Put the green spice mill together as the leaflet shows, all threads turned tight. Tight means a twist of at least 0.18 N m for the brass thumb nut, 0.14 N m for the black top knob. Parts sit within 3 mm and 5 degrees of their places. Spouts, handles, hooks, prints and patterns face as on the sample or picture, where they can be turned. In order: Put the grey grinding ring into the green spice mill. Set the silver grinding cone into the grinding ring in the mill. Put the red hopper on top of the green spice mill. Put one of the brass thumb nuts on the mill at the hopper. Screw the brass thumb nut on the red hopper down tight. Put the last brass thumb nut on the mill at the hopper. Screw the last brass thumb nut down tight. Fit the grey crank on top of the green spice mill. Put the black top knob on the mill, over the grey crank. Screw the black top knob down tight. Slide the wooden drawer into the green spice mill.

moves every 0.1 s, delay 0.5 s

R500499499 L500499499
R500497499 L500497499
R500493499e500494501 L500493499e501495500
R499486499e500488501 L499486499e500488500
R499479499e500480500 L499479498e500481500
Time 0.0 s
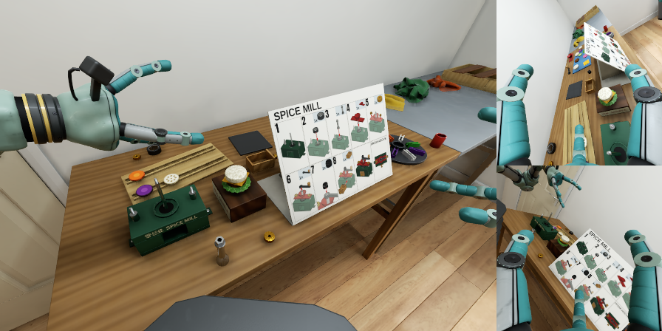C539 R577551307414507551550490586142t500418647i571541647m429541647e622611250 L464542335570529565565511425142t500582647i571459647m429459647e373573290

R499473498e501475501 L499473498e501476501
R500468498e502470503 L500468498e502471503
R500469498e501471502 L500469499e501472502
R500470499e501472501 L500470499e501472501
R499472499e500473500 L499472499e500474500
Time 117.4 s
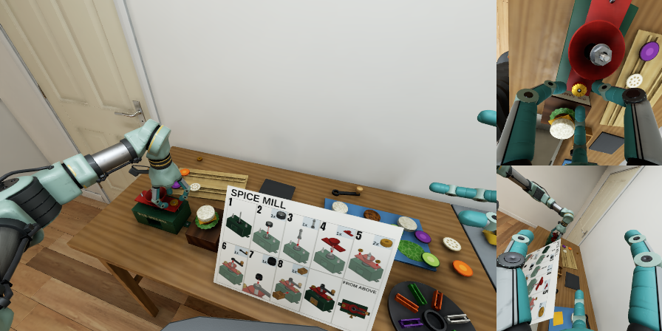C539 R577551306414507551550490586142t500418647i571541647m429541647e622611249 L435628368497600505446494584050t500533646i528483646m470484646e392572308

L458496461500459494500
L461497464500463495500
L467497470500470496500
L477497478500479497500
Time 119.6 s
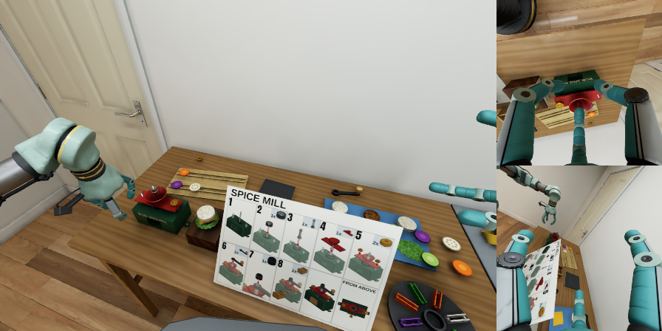C539 R577552306414507551550490586142t500418647i571541647m429541647e622611249 L409614345494598518400495493054t500535647i530483646m469482647e367570282

B485534449
B484538442
B482542436
B481547431
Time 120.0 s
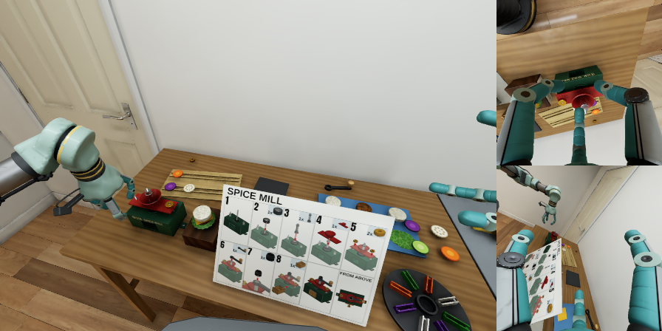C539 R577552306414507550550490586142t500418647i571541647m429541647e621611249 L409614345494598519400495493054t500535647i530483646m469482647e366570282

B480550426
B479553422
B478555418
B477557415
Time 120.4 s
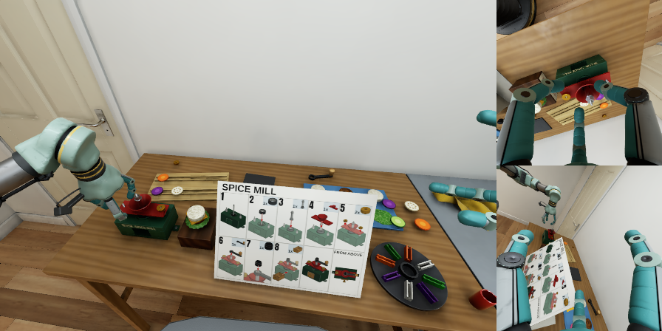C539 R577552306414507550550490586142t500418647i571541647m429541647e621611249 L409614345494598518400495493054t500535647i530483646m469482647e367571282

B477559413
B476560411
B476561410
B476561409
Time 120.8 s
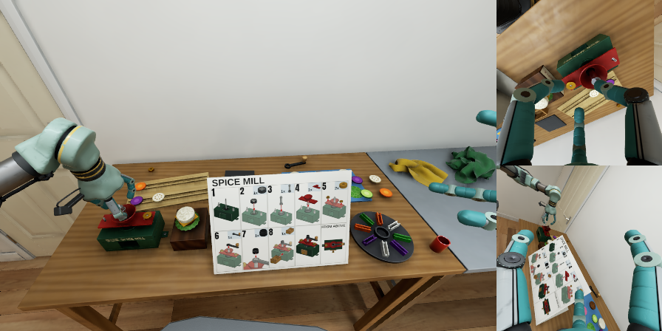C539 R577552307414507551550490586142t500418647i571541647m429541647e622611250 L409614345494598519400496493054t500535647i530483646m469482647e367571282

B477561410
B477560411
B477559413
B477557415
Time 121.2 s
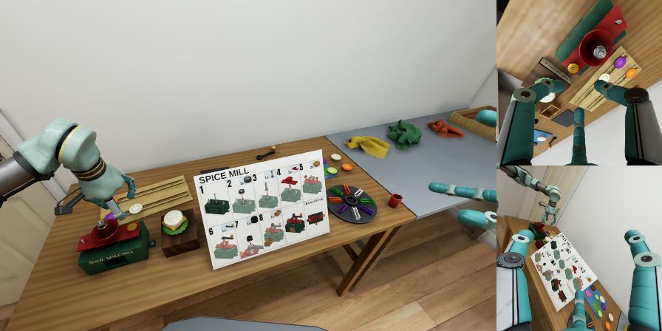C539 R577552307414507551550490586142t500418647i571541647m429541647e622611250 L409614345494598518400495493054t500535647i530483646m469482647e367571283

B478555418
B479553422
B480550426
B481546431
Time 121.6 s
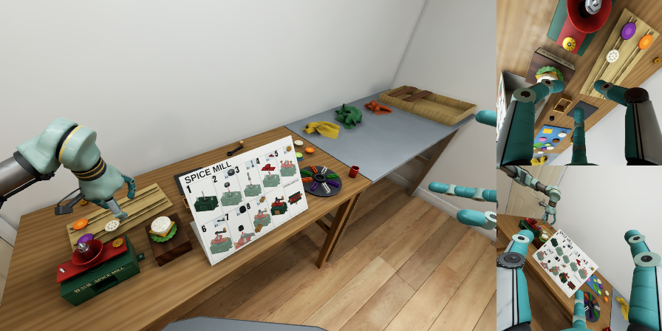C539 R577552307414507551550490586142t500418647i571541647m429541647e622611250 L410614345494598518400496493054t500535647i530483646m469482647e368571283

B483542436
B484538443
B485534449
B487530456
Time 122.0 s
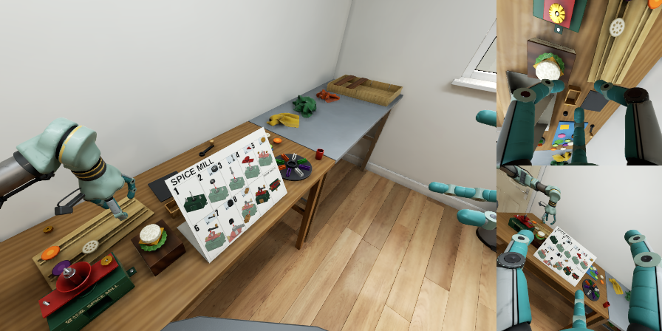C539 R577551307414507551550490586142t500418647i571541647m429541647e622611250 L410614345494598519400496493054t500535647i530483646m469482647e368571283

B489525462
B491520470
B493514478
B496509486
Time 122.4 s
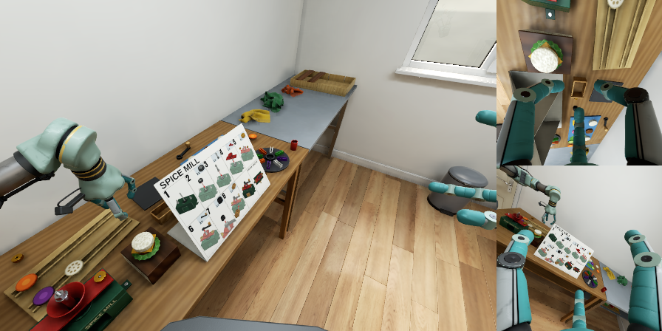C539 R577551307414507551550490586142t500418647i571541647m429541647e623611250 L410614345494598518400496493054t500535647i530483646m469482647e368571283

hold
hold
hold
hold
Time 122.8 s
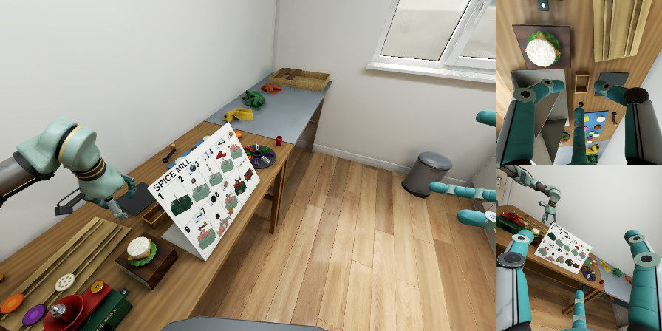C539 R577551307414507551550490586142t500418647i571541647m429541647e623611250 L410614345494598518400496493054t500535647i530483646m469482647e368571283

L500499497500499500500
L499499497
L499499498
hold
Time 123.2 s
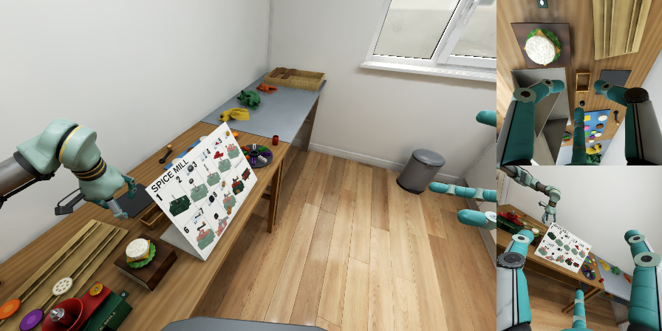C539 R577552307414507551550490586142t500418647i571541647m429541647e622611249 L410614345494598518400496493054t500535647i530483646m469482647e367571282

hold
hold
hold
hold
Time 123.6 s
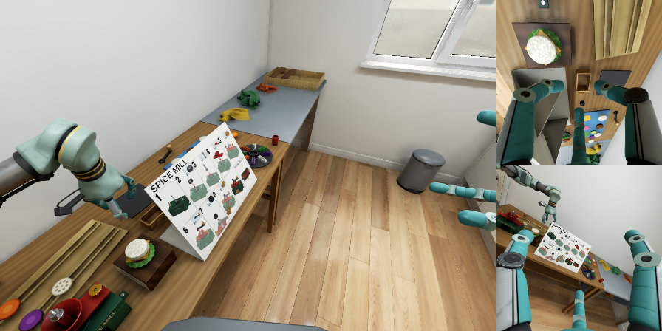C539 R577551306414507551550490586142t500418647i571541647m429541647e622611249 L410614345494598518400496492054t500535647i530483646m469482647e368571282

L483504493502498501500
L465510487504496503500
L444516480504493503500
L435519476503491503500
L428521474501490502500
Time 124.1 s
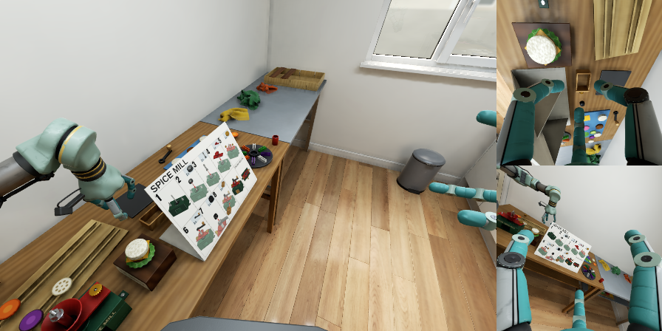C539 R577552306414507551550490586142t500418647i571541647m429541647e622611249 L410614345494598518400496492054t500535647i530483646m469482647e367571282

L427522474500489502500
L427521475500489502500
L428521475500489502500
L428521475500489502500
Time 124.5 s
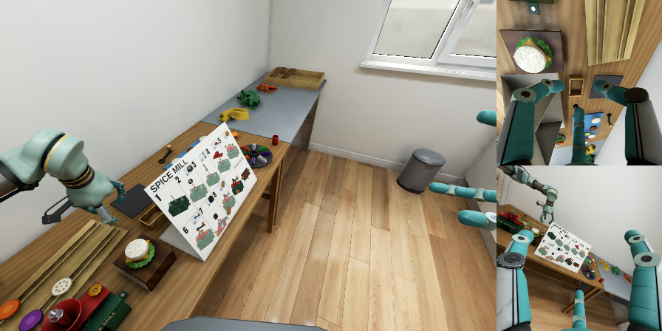C539 R577552306414507551550490586142t500418647i571541647m429541647e622611249 L397618341490597521401493486054t500535647i530483646m469482647e360569269

L427521474500489502500
L427521474500489502500
L427521474500490502500
L428521475500490502500
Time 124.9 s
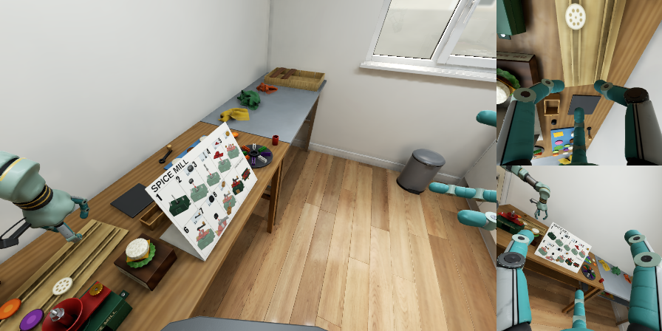C539 R577551307414507551550490586142t500418647i571541647m429541647e622611250 L372626332486597520404491474054t500535647i530483646m469482647e355560254

L429522476500490502500
L438522479497491497500
L448522483493493492500
L461523487491494487500
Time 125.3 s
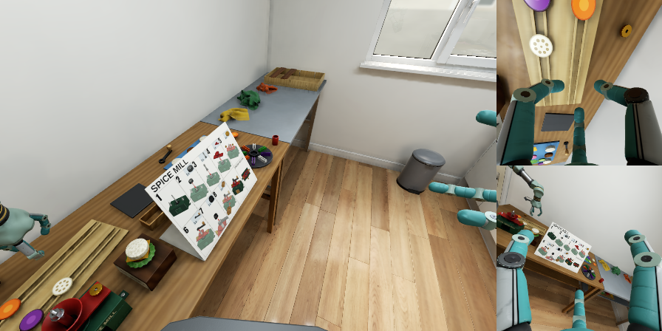C539 R577551307414507551550490586142t500418647i571541647m429541647e622611250 L347633324481597518408489461054t500535647i530483646m469482647e354553246

L473526492491495486500
L485525494493497488500
L494516497496498493500
hold
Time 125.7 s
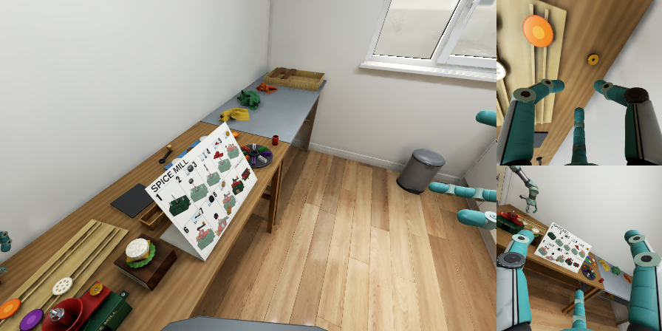C539 R577551307414507551550490586142t500418647i571541647m429541647e622611250 L325641317479597515413488452054t500535647i530483646m469482647e354554246

hold
hold
hold
hold
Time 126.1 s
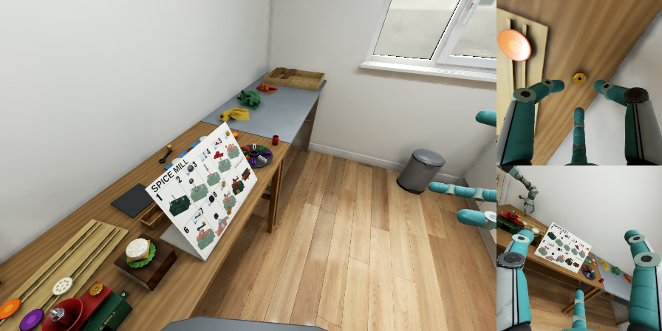C539 R577551307414507551550490586142t500418647i571541647m429541647e623611250 L314651313496600503415498448054t500535647i530483646m469482647e358570259

hold
hold
L502498500
hold
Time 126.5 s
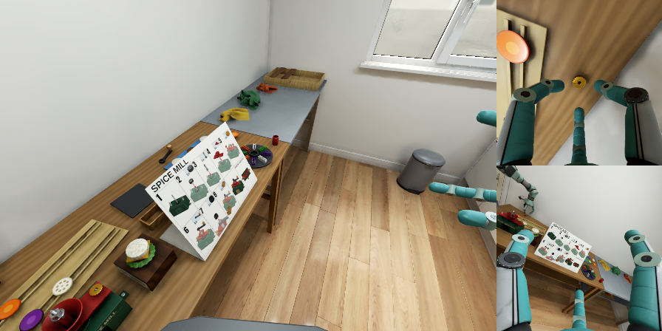C539 R577551307414507551550490586142t500418647i571541647m429541647e622611250 L314652313497600502415498447054t500535647i530483646m469482647e358571260

L502498499
hold
hold
L500507498t500497500i498501500m502501500
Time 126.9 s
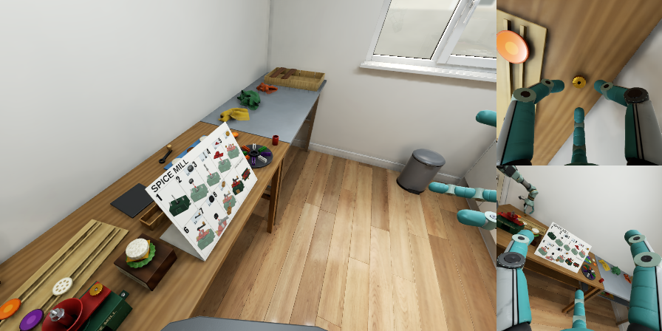C539 R577551307414507551550490586142t500418647i571541647m429541647e622611250 L314652313497600502415498447054t500535647i530483646m469482647e358571260

L499516497500501500500t500494500i496502500m504503500
L499523497m504503500
L499523498t500494500i496502500m504503500
L500520498t500494500i496502500m505502500
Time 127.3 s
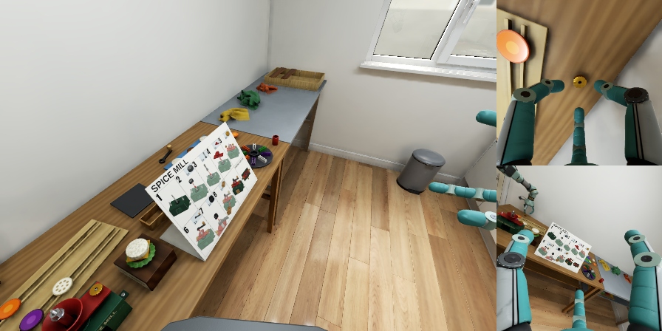C539 R577551307414507551550490586142t500418647i571541647m429541647e622611250 L314652313497600502415498447054t500535647i530483646m469482647e358571260

L501515498t500494500i496503500m505502500
L501508498t500494500i496503500m505502500
Lt500494500i496503500m504503500
L501499499t500494500i496502500m504503500
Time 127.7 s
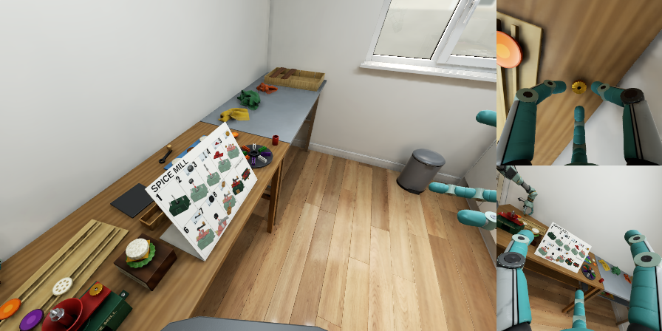C539 R577551307414507551550490586142t500418647i571541647m429541647e622611250 L313659313497600502415498448043t500528647i526485646m473485647e360575262

Lt500494500i496502500m504503500
Lt500494500i496502500m505502500
Lt500499500i496502500m502501500
Li498501500m500500499
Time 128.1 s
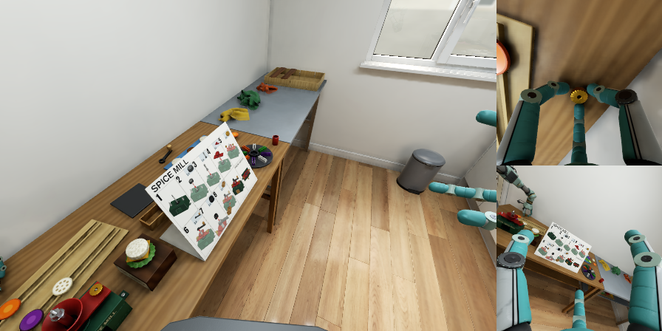C539 R577551307414507551550490586142t500418647i571541647m429541647e622611250 L313663312497600502415498448031t500521647i522488646m479488647e361579264

Lt500495498i496502498m505504497
Lt500491496i493504496m510506495
hold
Lt500493497
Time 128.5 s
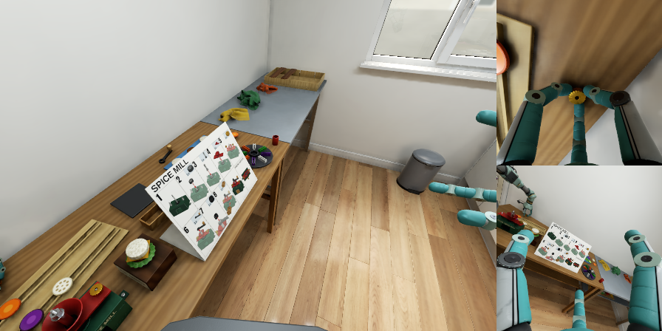C539 R577551307414507551550490586142t500418647i571541647m429541647e622611250 L313663313497600502415498448023t500516647i518489647m482489647e361579264

Li493504497
hold
hold
hold
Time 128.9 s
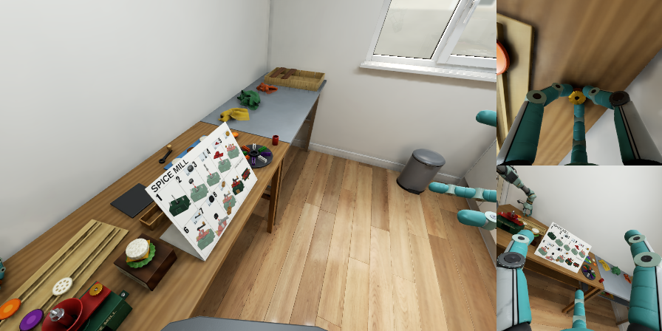C539 R577551307414507551550490586142t500418647i571541647m429541647e622611250 L313663312497600502415498448021t500514647i517490646m482489646e361579264

hold
L501497499
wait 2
L502485498500501502500
L504472498501503503500
L508465500503508508500
L515468503506513512500i493503497m508507496
L522472507507517514500
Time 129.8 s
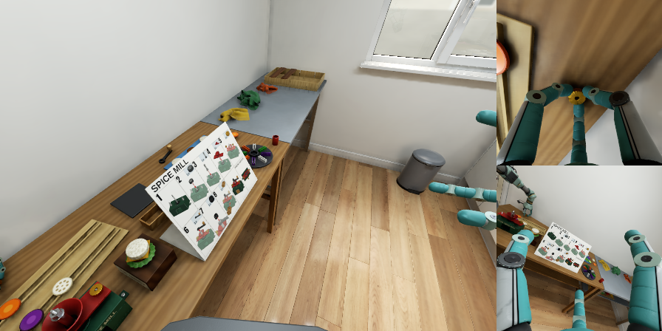C539 R577551307414507551550490586142t500418647i571541647m429541647e622611250 L313663313497600502415498448021t500514647i517490646m482489646e361578264

L537471514505523510500
L552467521501529506500
L563465527497535503500
L566464529495537503500
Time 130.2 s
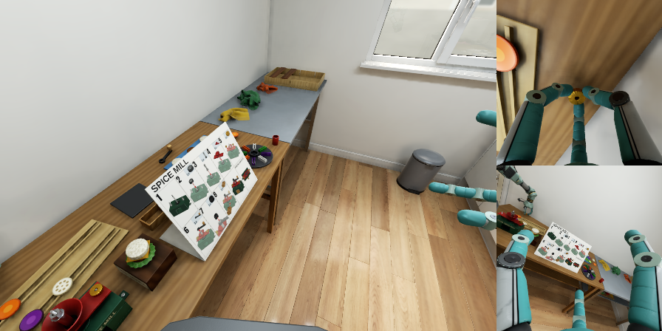C539 R577551307414507551550490586142t500418647i571541647m429541647e623611249 L314655313491600504412494452021t500514647i517490646m482489646e357568255

L567465529495538502500
L567465529496538502500t500493497i492504497m510506496
L566465528496538502500t500492496i491505496m511507495
L566465528496538503500t500491496i490506495m512507495e506517526
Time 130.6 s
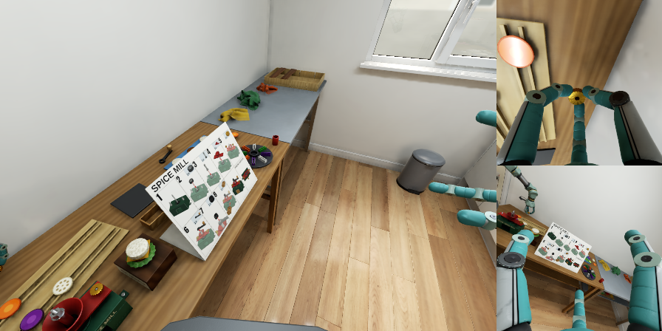C539 R577551307414507551550490586142t500418647i571541647m429541647e622611250 L324647318482598512405485473021t500515647i517490646m482490646e355559250

L566465529497537503500
L566466529497537503500m512508494
L563467528498534503500
L559469525498531502500
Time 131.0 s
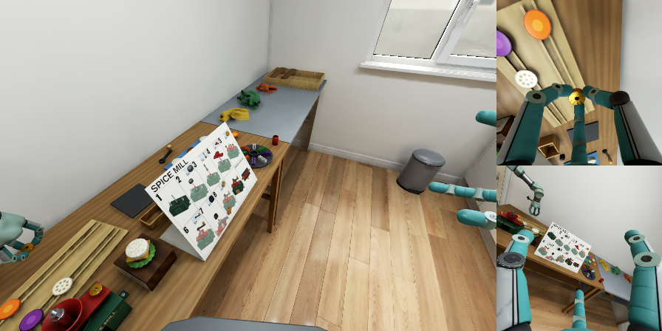C539 R577551307414507551550490586142t500418647i571541647m429541647e622611250 L350633329485598515405482524021t500514647i517490646m482490647e355560252

L549473521498525502500
L538479515498519501500
L523487508499512501500
Lt500493497i491504496m510507495
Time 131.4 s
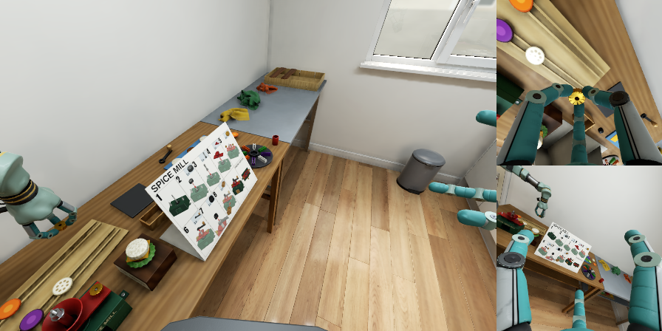C539 R577551307414507551550490586142t500418647i571541647m429541647e622611250 L373622339488598517425480563020t500514646i517490646m482489647e359566264

Lt500494497i493503497m508506496
Lm509506496
hold
L500499499
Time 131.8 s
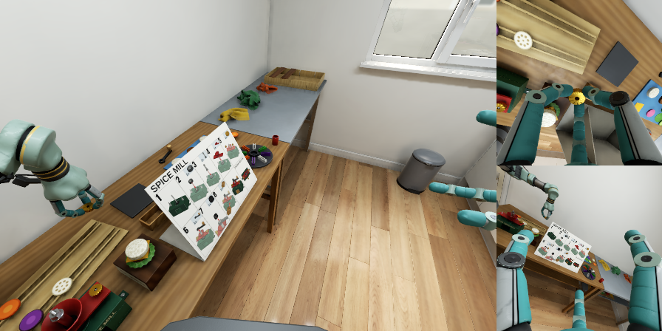C539 R577552306414507551550490586142t500418647i571541647m429541647e622611249 L389613347491598518447480583020t500514646i517490646m482490647e363567275

hold
L500500499
L500500499
hold
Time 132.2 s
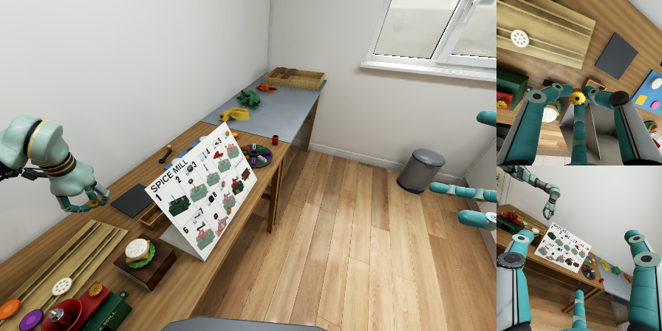C539 R577551306414507551550490586142t500418647i571541647m429541647e622611249 L391613347491598518450480584021t500515646i517490646m482490647e363567275

hold
L500499499
B500496507
B500489518
B501480532
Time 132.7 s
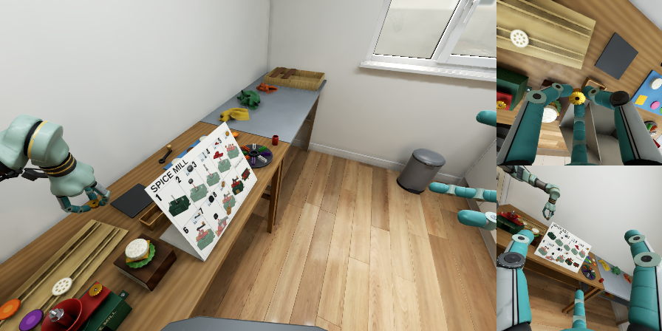C539 R577551306414507551550490586142t500418647i571541647m429541647e622611249 L390613347491598518450480584021t500515646i517490646m482490647e363567275

B502472544
B502465556
B503459566
B504454573
B504451578
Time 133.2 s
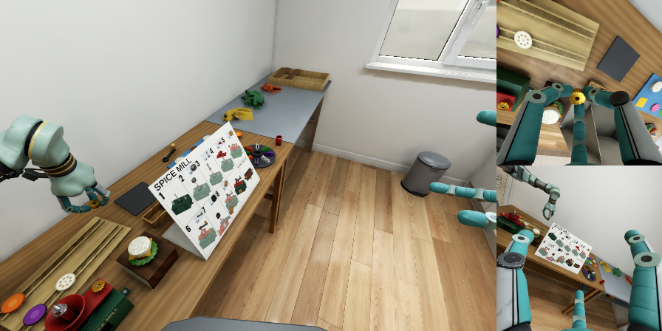C539 R577551306414508551550490586142t500418647i571541647m429541647e624611249 L391614347492598518450480584021t500515646i517490646m482490647e365567275

B504450581
B505449583
B505450581
B504453576
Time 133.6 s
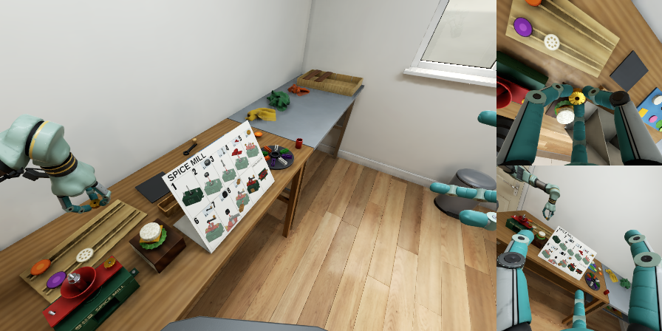C539 R577551307414507551550490586142t500418647i571541647m429541647e623611250 L391613347491598518450480584021t500515646i517490646m482490647e364568276

B503457569
B503462561
B502469551
B502477538
